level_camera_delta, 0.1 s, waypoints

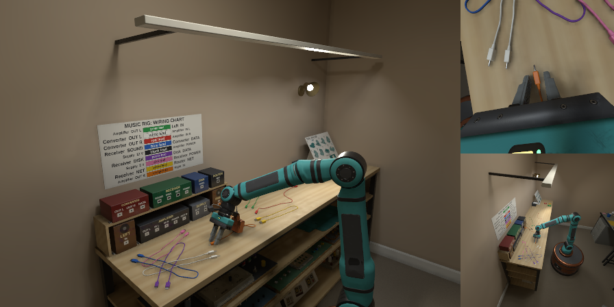R -86 717 1224, -38 85 -36, -69 0 72, 27. Camera 733, 0 24 97, 100 1 0

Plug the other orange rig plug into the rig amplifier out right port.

R500499500500500499473
